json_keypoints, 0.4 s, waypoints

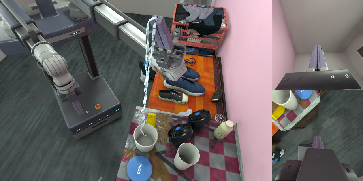R 601 -78 293, 21 0 -98, 0 -100 0, 0. L 799 137 735, 10 -46 88, -86 -48 -15, 1. Camera 1034 -57 912, -52 31 -80, 53 85 -1
{"right": {"points": [575.3, -78.8, 410.1, 600.6, -68.4, 292.8, 600.6, -88.4, 292.7]}, "left": {"points": [786.2, 192.7, 629.1, 789.7, 132.2, 733.2, 807.6, 142.1, 736.3]}}

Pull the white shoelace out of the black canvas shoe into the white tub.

{"right": {"points": [575.3, -78.8, 410.0, 600.6, -68.3, 292.8, 600.6, -88.5, 292.7]}, "left": {"points": [786.3, 192.5, 628.9, 789.9, 132.2, 733.1, 807.5, 142.0, 736.2]}}
